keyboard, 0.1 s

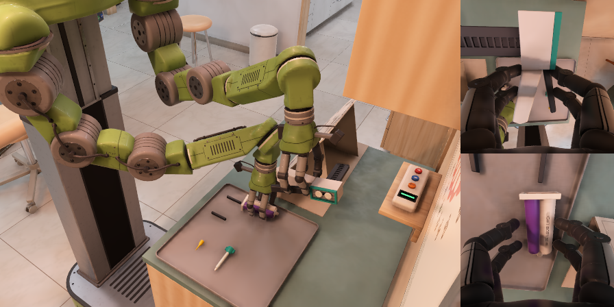R 97 808 787, 0 100 0, 41 0 91, 48, tips 19 -32 147, 18 32 147, -18 32 146, -18 -32 146. L 163 573 628, 13 97 -21, -55 -11 -83, 34, tips 19 23 145, 18 -27 146, -18 -35 147, -18 31 145. Base. Camera 1597, 0 61 79, 100 0 0

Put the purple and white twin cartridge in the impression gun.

R> a2 s2 L> x14
